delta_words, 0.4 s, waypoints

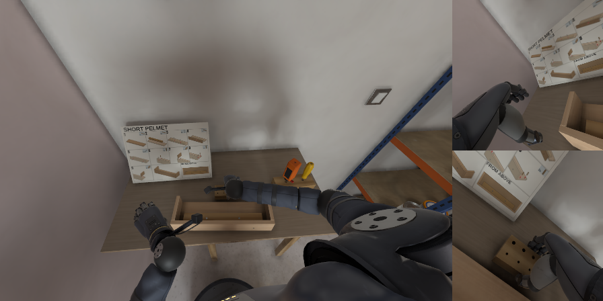R 9 724 416, 0 100 0, -8 0 100, 54, tips 16 14 124, 21 83 125, 4 83 125, -13 83 122, -27 82 110. L -248 592 232, -30 91 30, 63 42 -65, 81, tips 15 1 124, 21 -95 126, 4 -95 126, -12 -96 122, -28 -96 107. Base. Camera 1604, 0 72 69, 100 0 0

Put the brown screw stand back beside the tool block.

R up 19 close 13t498505500i500493500m501497500r501498500l500503500 L right 0 open 1t500500500i500499500m500500500r500500500l500500500 B500500500
